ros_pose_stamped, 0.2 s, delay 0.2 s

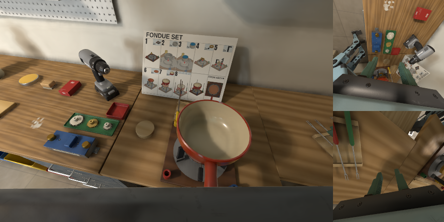R 367 -547 133, 7 30 -95, -49 84 23, 34. L 409 504 333, 20 -42 -88, 92 -23 32, 58. Base. Camera 155 -1 494, 63 0 -77, -1 -100 0
right_pose: {position: {x: 0.3666, y: -0.5469, z: 0.1329}, orientation: {x: -0.248, y: 0.956, z: 0.137, w: 0.073}}
right_gripper: {position: 0.0342}
left_pose: {position: {x: 0.4092, y: 0.5042, z: 0.3326}, orientation: {x: 0.784, y: 0.572, z: -0.046, w: 0.236}}
left_gripper: {position: 0.0582}
base: {forward: 0.0000, left: 0.0000, turn_left: 0.000}

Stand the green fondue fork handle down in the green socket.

right_pose: {position: {x: 0.3340, y: -0.6221, z: 0.1149}, orientation: {x: -0.143, y: 0.988, z: 0.054, w: 0.023}}
left_pose: {position: {x: 0.4094, y: 0.5040, z: 0.3327}, orientation: {x: 0.784, y: 0.572, z: -0.046, w: 0.236}}
base: {forward: -0.0001, left: 0.0001, turn_left: 0.000}
